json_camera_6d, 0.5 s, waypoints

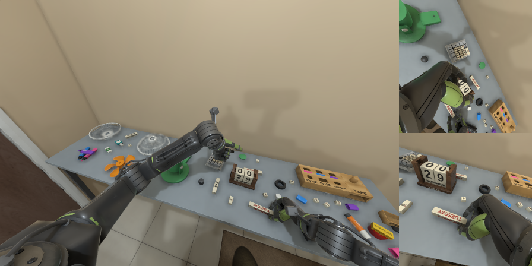R 298 326 547, -39 62 68, 42 -54 73, 12, tips 15 27 124, 15 66 125, 7 44 74, -10 41 66, -21 39 60. L 153 74 570, 88 27 38, 45 -31 -83, 20, tips 15 -22 124, 15 -71 125, 7 -44 74, -10 -40 67, -22 -39 60. Base. Head 17 36. Camera 603, 1 -80 -59
{"right": {"position": [0.298, 0.326, 0.547], "rotation": [-0.818, -0.573, 0.051, 0.422, -0.537, 0.730], "gripper": 0.012, "thumb": [0.015, 0.027, 0.124], "index": [0.015, 0.066, 0.125], "middle": [0.007, 0.044, 0.074], "ring": [-0.010, 0.041, 0.066], "little": [-0.021, 0.039, 0.060]}, "left": {"position": [0.153, 0.074, 0.570], "rotation": [0.108, -0.911, 0.398, 0.455, -0.310, -0.835], "gripper": 0.020, "thumb": [0.015, -0.022, 0.124], "index": [0.015, -0.071, 0.125], "middle": [0.007, -0.044, 0.074], "ring": [-0.010, -0.040, 0.067], "little": [-0.022, -0.039, 0.060]}, "base": [0.000, 0.000, 0.000], "head": [0.305, 0.630]}

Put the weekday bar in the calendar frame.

{"right": {"position": [0.296, 0.328, 0.550], "rotation": [-0.818, -0.573, 0.051, 0.423, -0.538, 0.730], "gripper": 0.000, "thumb": [0.015, 0.040, 0.122], "index": [0.017, 0.052, 0.123], "middle": [0.007, 0.044, 0.071], "ring": [-0.010, 0.041, 0.063], "little": [-0.021, 0.039, 0.058]}, "left": {"position": [0.153, 0.073, 0.570], "rotation": [0.108, -0.911, 0.397, 0.455, -0.310, -0.835], "gripper": 0.020, "thumb": [0.015, -0.022, 0.124], "index": [0.015, -0.072, 0.125], "middle": [0.006, -0.044, 0.074], "ring": [-0.010, -0.040, 0.066], "little": [-0.021, -0.039, 0.060]}, "base": [0.000, 0.000, 0.000], "head": [0.305, 0.628]}
